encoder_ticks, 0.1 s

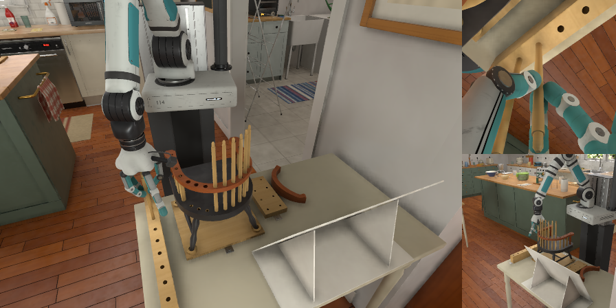R joints 13 23 128 0 28 66, 453 -90 179, 0 0 -100, 19 -98 0, 6, tips 0 -10 147, 112 -37 130, 6 8 147, -7 9 147, -112 -37 130. Torso joints 712. Base. Camera 996 66 662, -81 12 -58, 15 99 0
2198,2311,3509,2052,2370,2797,6,0,-10,147,112,-37,130,6,8,147,-7,9,147,-112,-37,130,712,0,0,2048

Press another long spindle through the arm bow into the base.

2197,2307,3509,2052,2373,2798,10,0,18,125,105,-35,136,-9,-12,128,9,-12,128,-106,-35,135,712,0,0,2048
